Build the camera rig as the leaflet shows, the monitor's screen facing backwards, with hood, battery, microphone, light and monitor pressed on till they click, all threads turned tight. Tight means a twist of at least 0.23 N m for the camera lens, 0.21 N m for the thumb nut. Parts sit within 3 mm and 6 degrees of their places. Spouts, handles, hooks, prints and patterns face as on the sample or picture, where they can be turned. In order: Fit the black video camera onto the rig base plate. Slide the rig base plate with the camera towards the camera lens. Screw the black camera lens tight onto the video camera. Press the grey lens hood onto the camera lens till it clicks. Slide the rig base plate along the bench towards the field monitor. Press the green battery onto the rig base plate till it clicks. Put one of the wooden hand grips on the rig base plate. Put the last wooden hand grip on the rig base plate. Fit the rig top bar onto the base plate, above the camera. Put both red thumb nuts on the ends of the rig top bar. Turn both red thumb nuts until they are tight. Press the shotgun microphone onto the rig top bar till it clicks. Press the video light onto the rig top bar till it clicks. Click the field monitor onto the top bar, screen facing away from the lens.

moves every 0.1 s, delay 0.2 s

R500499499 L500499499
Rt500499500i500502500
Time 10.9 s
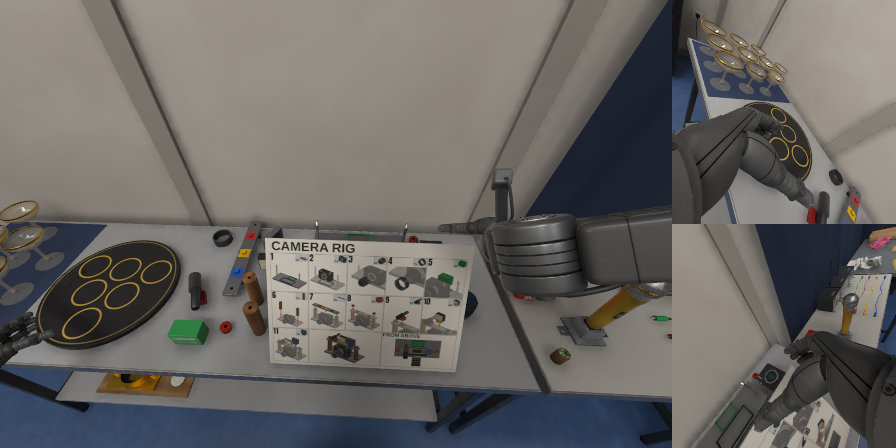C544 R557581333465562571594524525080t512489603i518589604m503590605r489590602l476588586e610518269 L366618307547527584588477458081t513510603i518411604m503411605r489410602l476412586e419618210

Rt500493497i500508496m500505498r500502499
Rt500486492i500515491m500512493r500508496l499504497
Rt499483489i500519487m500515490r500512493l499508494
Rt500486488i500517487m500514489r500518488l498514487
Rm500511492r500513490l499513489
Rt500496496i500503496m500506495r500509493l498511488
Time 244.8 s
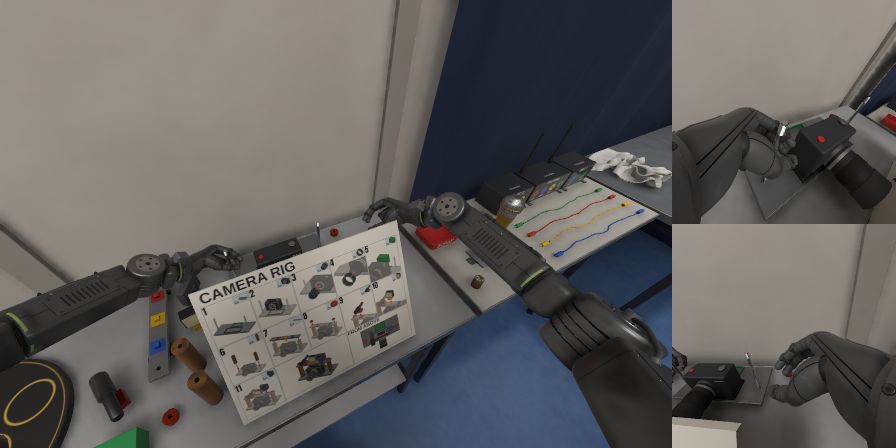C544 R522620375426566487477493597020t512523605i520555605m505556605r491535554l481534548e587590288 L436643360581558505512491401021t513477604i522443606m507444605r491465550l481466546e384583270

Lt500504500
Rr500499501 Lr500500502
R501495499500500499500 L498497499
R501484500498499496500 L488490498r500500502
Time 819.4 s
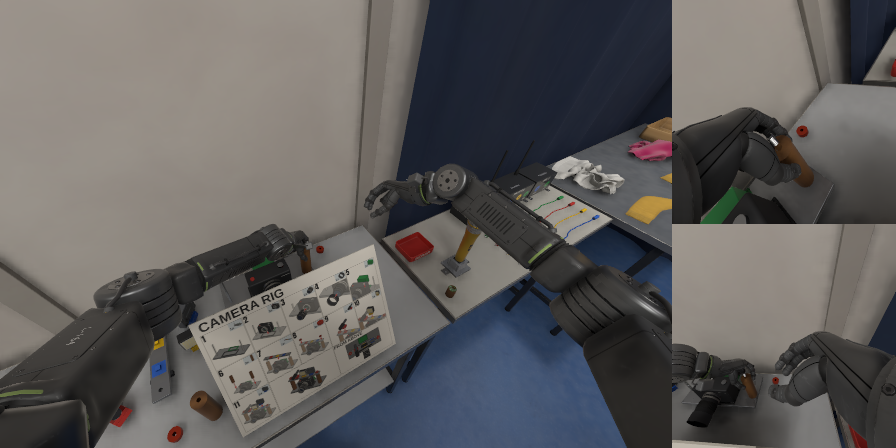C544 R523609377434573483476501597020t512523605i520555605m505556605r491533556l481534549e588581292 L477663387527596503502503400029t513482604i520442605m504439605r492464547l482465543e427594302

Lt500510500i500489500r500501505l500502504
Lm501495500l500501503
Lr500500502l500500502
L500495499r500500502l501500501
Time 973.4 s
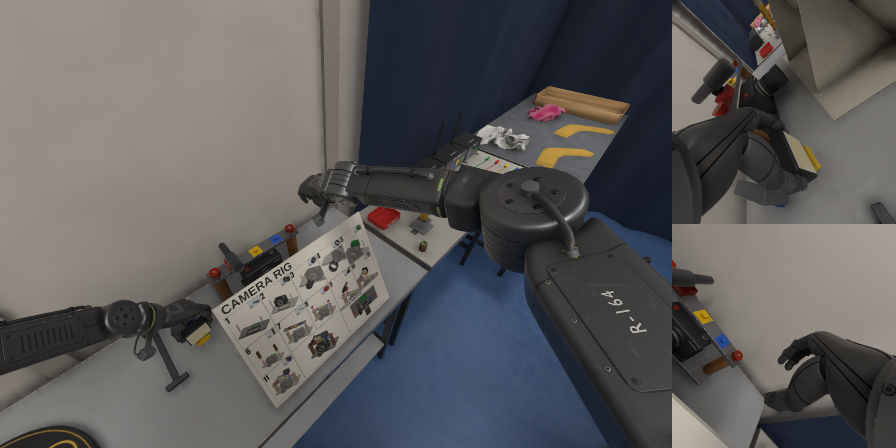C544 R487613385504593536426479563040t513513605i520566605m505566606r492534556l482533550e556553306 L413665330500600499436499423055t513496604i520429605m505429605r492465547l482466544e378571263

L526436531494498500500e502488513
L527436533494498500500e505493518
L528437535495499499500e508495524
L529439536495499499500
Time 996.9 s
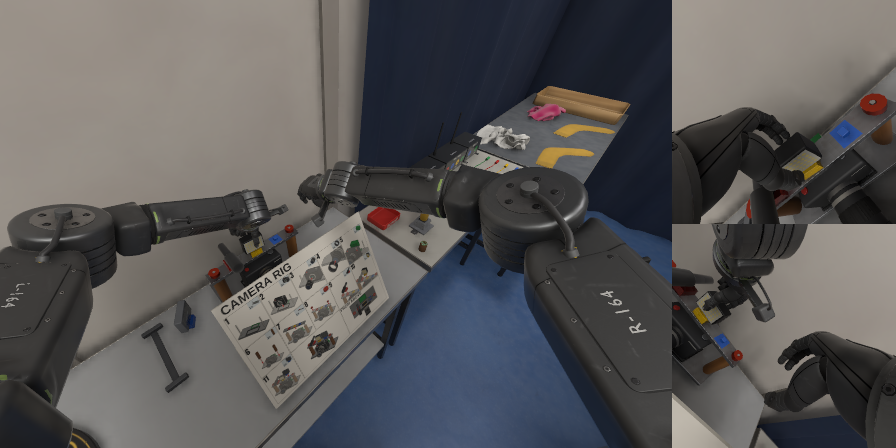C544 R487613385504593536426479563040t513513605i520566605m505566606r492534556l482533550e555553306 L441637382498600499565501424045t513490604i520432605m506432605r492466555l482468549e413565307

L476483491499518498500e468487480
L470494489499522498500e466491477
L467499488500524497500
L466501487500525497500
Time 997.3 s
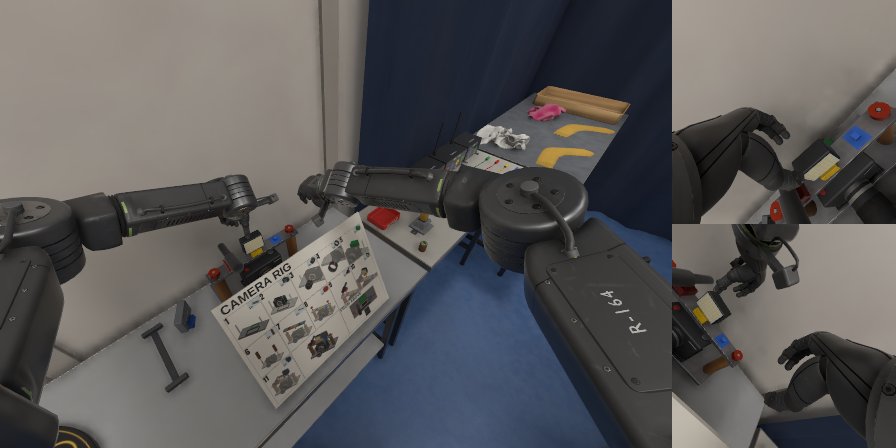C544 R487613385504593536426479563040t513513605i520566605m505566606r492534556l482533550e555553306 L435630380498600498554499416045t513490604i520432605m506432605r492466555l482467550e403560302

L466501487500526497500t500497500i500502500m500502500
L467503486500526498500t500491500i499504500m500504499l500500499
L467504486500525498500t500498500i500502500m500502500l500499500
L468505484501525498500t500491499i500505499m500505499r500500499l500500499
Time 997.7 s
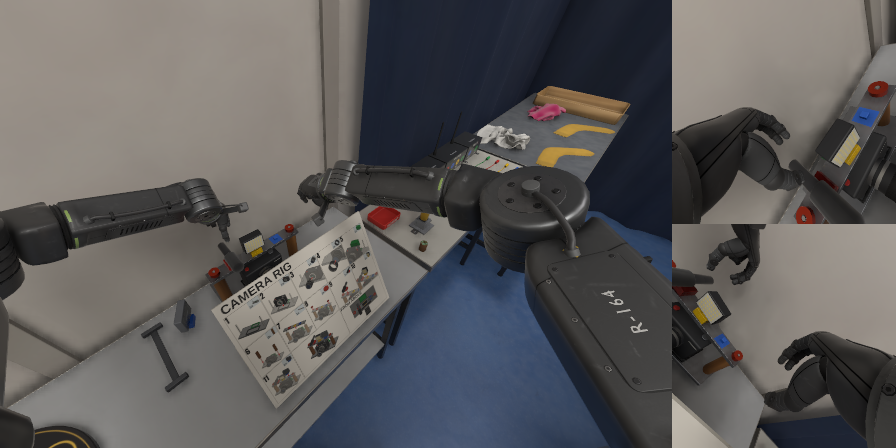C544 R487612385504593536426479563040t513513605i520566605m505566606r492534556l482533550e556553306 L425630377501600498529498404043t513488604i520433605m506433605r492466555l482467550e393559292

L469507483502525499500t500503500i500499500m500499500r500500501l500500501
L470510481503525500500i500499500m500499500r500500501
L472512479503526500500
L475514477504526501500
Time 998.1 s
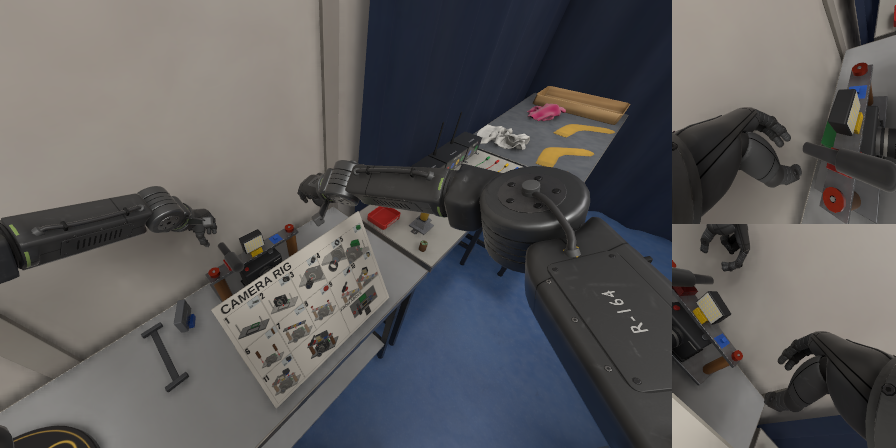C544 R487612385504593536426479563040t513513605i520566605m505566606r492534556l482533550e556553306 L415632372502600498501498400035t513484604i520436605m506436605r492466555l482467550e386559284

L478516475504525502500
L481516475504525502500r500500499
L484516476504525503500
L487515477504526503500
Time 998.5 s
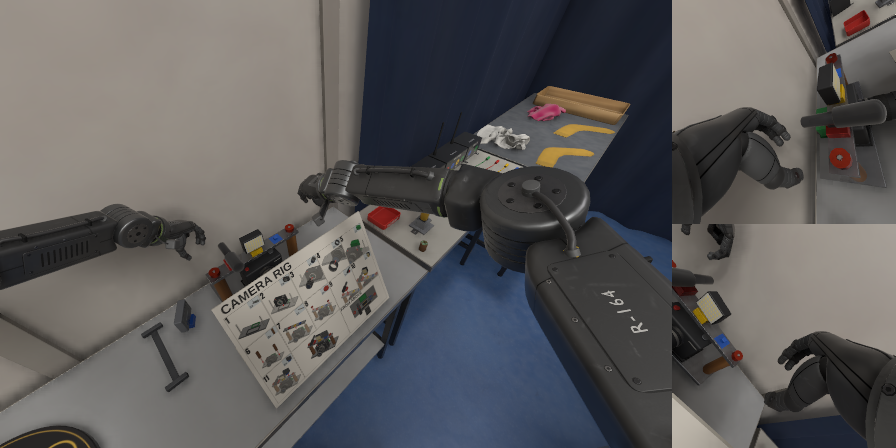C544 R487612385504593536426479563040t513513605i520566605m505566606r492534556l482533550e556553306 L407637365501600501474501404040t513487604i520435605m506434605r492466556l482467551e382560277

L489515477504526503500
L491515477503526503500
L492515477503526503500
L494514478503526503500
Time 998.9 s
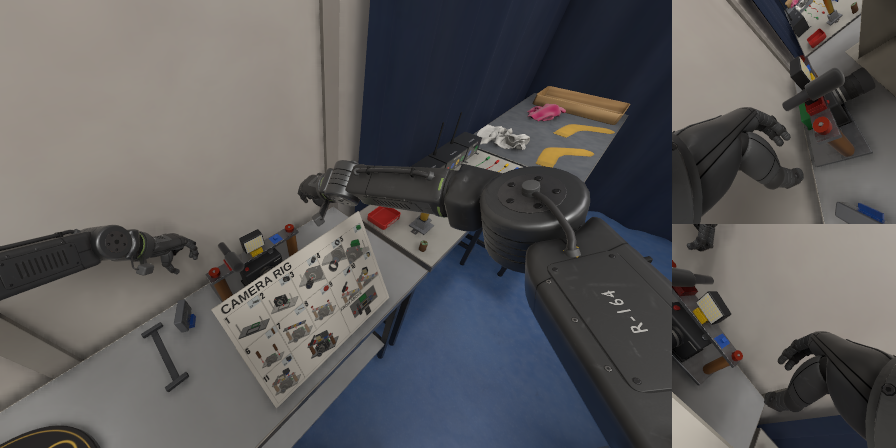C544 R487612385504593536426479563040t513513605i520566605m505566606r492534556l482533550e556553306 L402642358499600505448503415040t513487604i520435605m506434605r492466555l482467551e380563272

L494513478503526503500
L494513478502525503500
L494514478502525503500
L495514478502526504500
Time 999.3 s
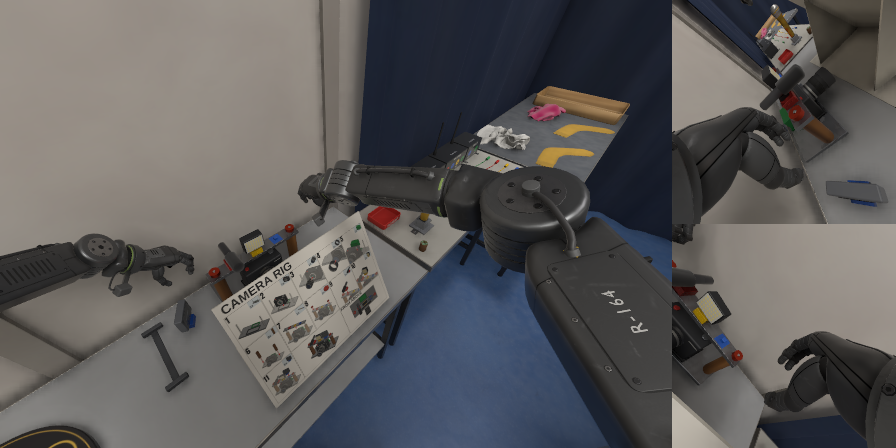C544 R487612385504593536426479563040t513513605i520566605m505566606r492534556l482533550e556553306 L399647352497600508426504432040t513487604i520435605m506434605r492466555l482467551e379566270

L495514478502526504500e503506505
L495515480502525503500
L495517481502522503500
L496520486501517502500
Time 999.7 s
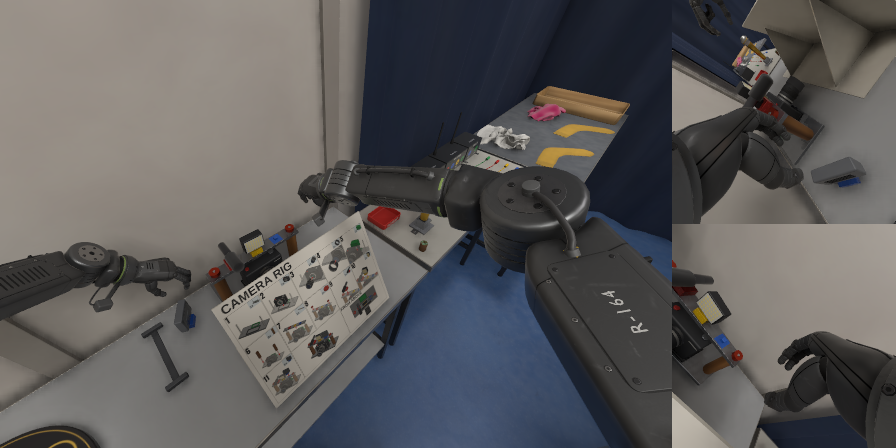C544 R487612385504593536426479563040t513513605i520566605m505566606r492534556l482533550e556553306 L397652345496599511410501455040t513487604i520435605m506434605r492466555l482467551e380568270

L498520490501512502500
L499516494
hold
L500504498
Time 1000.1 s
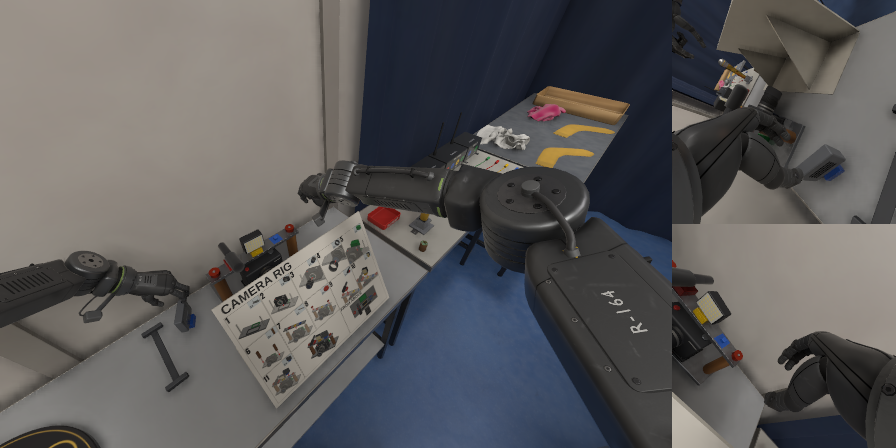C544 R487612385504593536426479563040t513513605i520566605m505566606r492534556l482533550e556553306 L396658341496599513404500473040t513487604i520435605m506434605r492466555l482467551e382571272

hold
hold
hold
L501509500
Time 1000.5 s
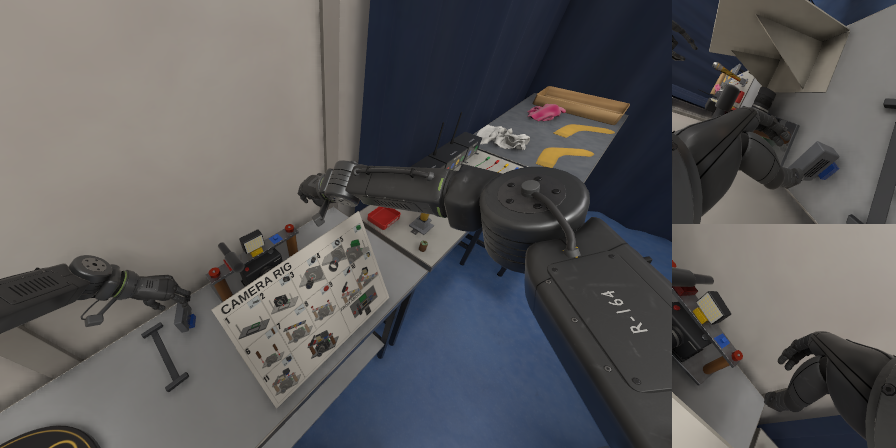C544 R487612385504593536426479563040t513513605i520566605m505566606r492534556l482533550e556553306 L395660341496599513403500474040t513487604i520435605m506434605r492466555l482467551e382572273

L500518501500501500500
L500527501
L500530501t500497500i500503500m500502500
L500528500t500495500i500505500m500505500e517529509
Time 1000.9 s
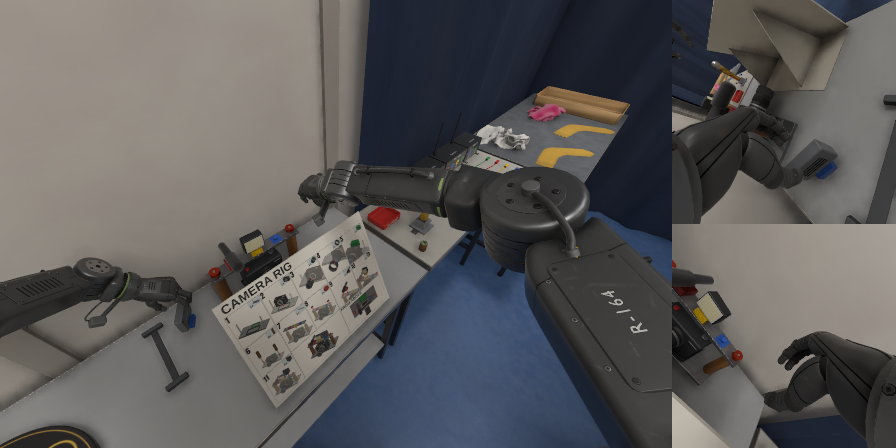C544 R487612385504593536426479563040t513513605i520566605m505566606r492534556l482533550e556553306 L395665342496599513403500475040t513487604i520435605m506434605r492466555l482467551e384576275

L500523500e515527506
L501515499t500496500i500505500m500504500
L501508498t500496500i500505500m500504500
Lm500504500
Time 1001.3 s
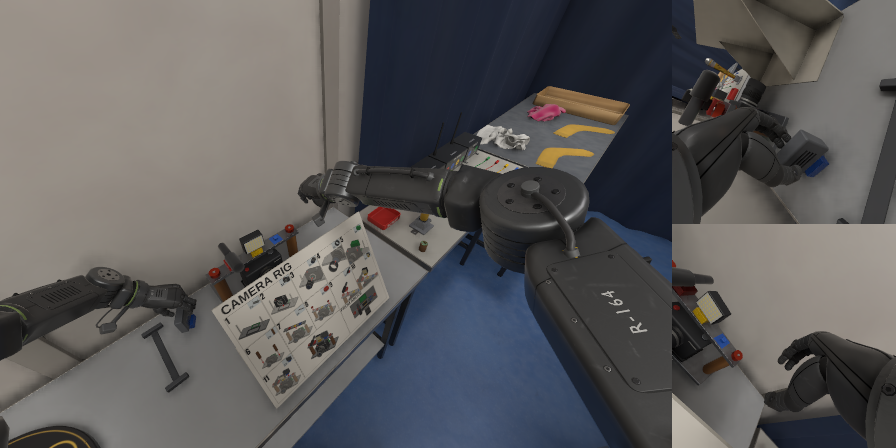C544 R487613385504593536426479563040t513513605i520566605m505566606r492534556l482533550e556553306 L395674342497599513403500475029t513482604i520441605m505440605r492466555l482467551e388584277

Lt500497500i500505500m500504500
Lt500496500i500505500m500504500
Li500505500m500504500
Lt500496500i500505500m500504500
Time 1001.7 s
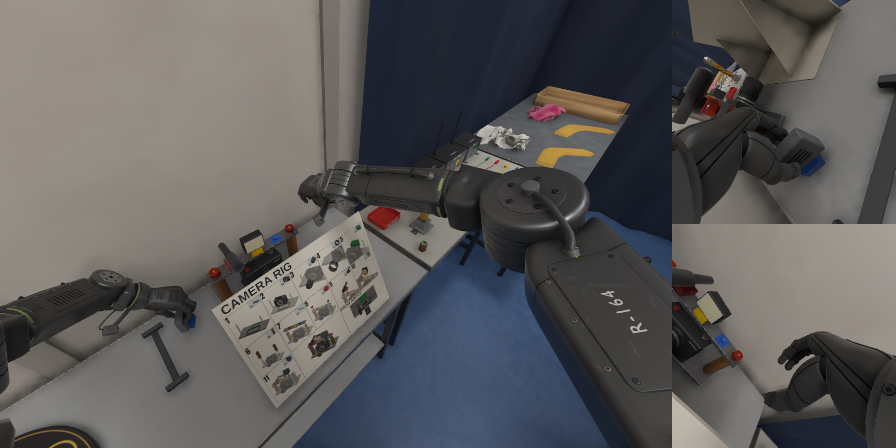C544 R487612385504593536426479563040t513513605i520566605m505566606r492534556l482533550e556553306 L395674342496599513403500475021t513479604i520446605m505444605r492466555l482467551e389584277

Lt500501500i500500499m500504500
Li500499500m500505500
Lt500494499i499504499m500501499l500500499
Lt501484496i499508498m499504498r500500498l500500498
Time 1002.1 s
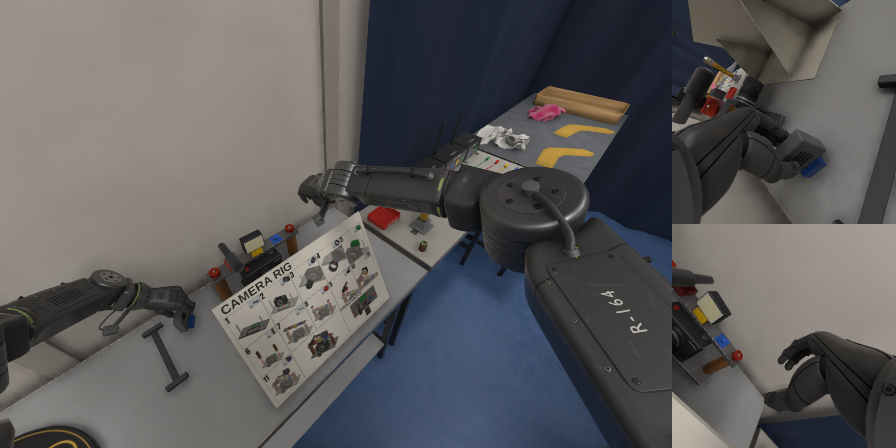C544 R487612385504593536426479563040t513513605i520566605m505566606r492534556l482533550e556553306 L395674342496599513403500475019t513479605i520447605m506448605r492466555l482467551e389584277

Lt502476492i498512496m499507496l501500498
L501499499t502477492m499509496r500500497l501499498
Li498512496m500510495l501499498
Lr500500498
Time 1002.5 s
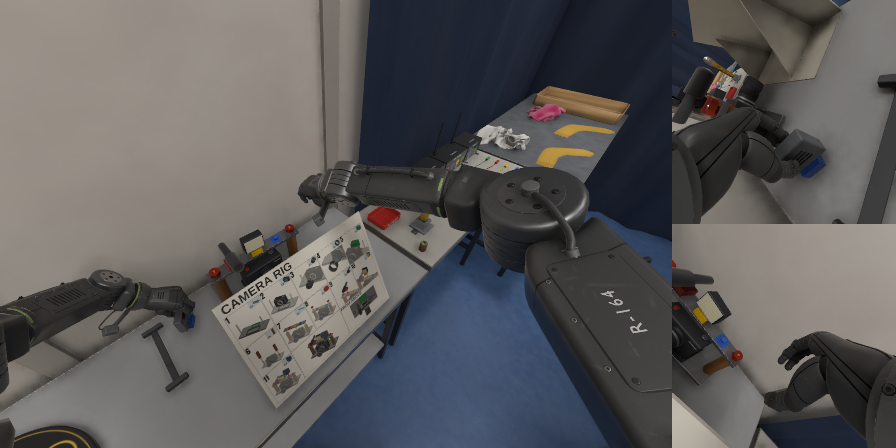C544 R487612385504593536426479563040t513513605i520566605m505566606r492534556l482533550e556553306 L395674342496599513403500475015t512476604i520449605m505448605r492466553l482467548e389584277

Lr500500498l500500498
Lt503478492m499509496r500500498l500500498
hold
Lr500500498l500500498
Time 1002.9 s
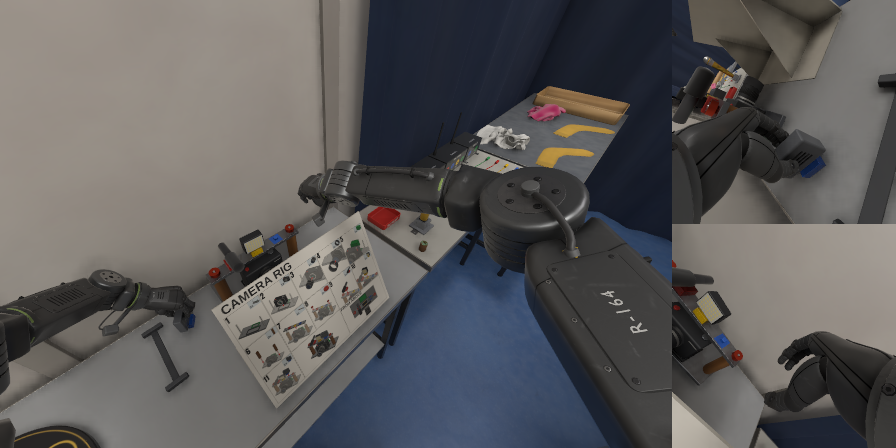C544 R487612385504593536426479563040t513513605i520566605m505566606r492534556l482533550e556553306 L395674342496599513403500475015t512476604i520449605m506448605r492466551l482466546e389584277

hold
L501497498
L502486498r500499499l500499499
L503474498500499500500
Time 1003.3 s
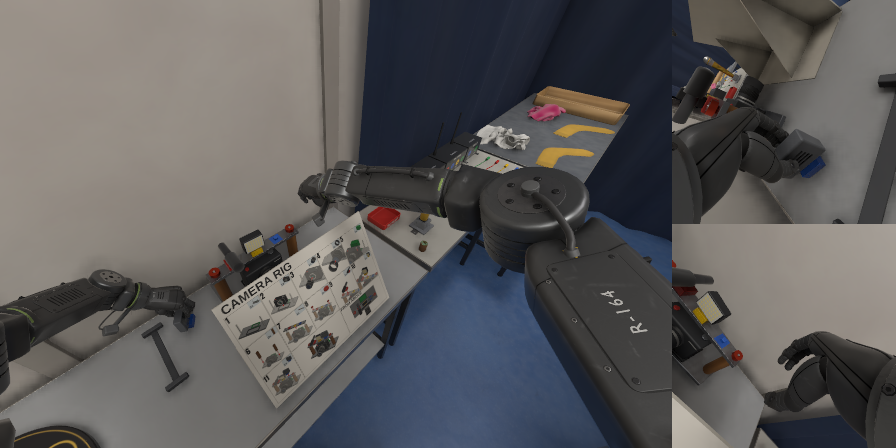C544 R487612385504593536426479563040t513513605i520566605m505566606r492534556l482533550e556553306 L395674342496599513403500475015t512476604i520449605m505448605r492466549l482466544e389584277

L504461501499495501500
L505455504497489502500
L505457509496484502500r500499499l500499499
L506462513495480502500
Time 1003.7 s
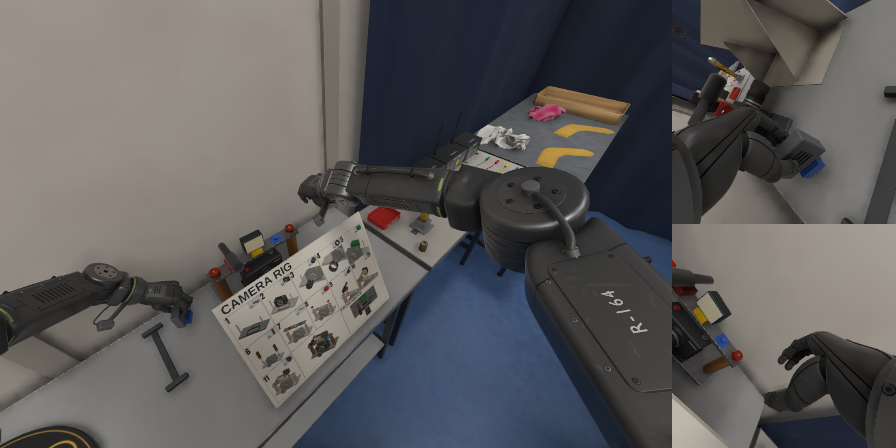C544 R487612385504593536426479563040t513513605i520566605m505566606r492534556l482533550e556553306 L396663343494599511405498469015t512476604i520449605m505448605r492465548l482465543e384577273

L506467516494478503500
L506470517493477503500
L506471518493476504500
L506471518494476503500
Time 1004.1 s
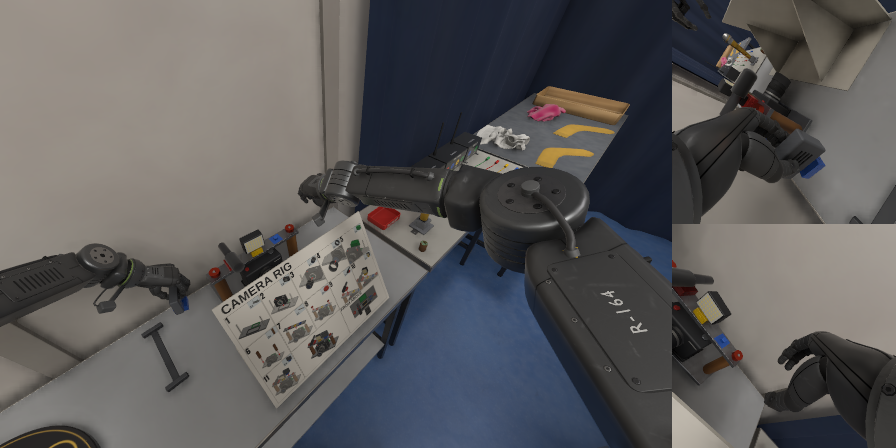C544 R487612385504593536426479563040t513513605i520566605m505566606r492534556l482533550e556553306 L397654347490599504414493450015t512476604i520449605m505448605r492465547l482465543e381570272

L506470518494476504500
L507471517494476503500
L508470518494476503500e505488515
L510470519494476503500
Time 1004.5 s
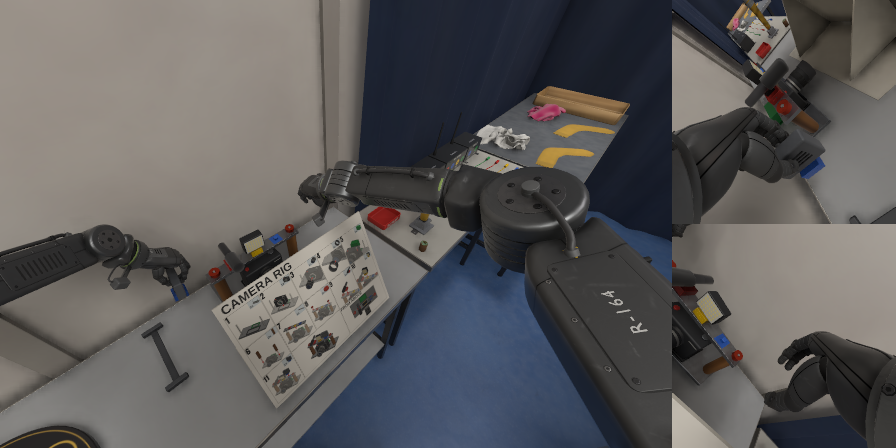C544 R487612385504593536426479563040t513513605i520566605m505566606r492534556l482533550e556553306 L399645353486599493429485431015t512476604i520449605m505448605r492465547l482464543e381566274

L512469520494476503500
L514469521495476503500
L517469522496475502500
L521468522497475502500
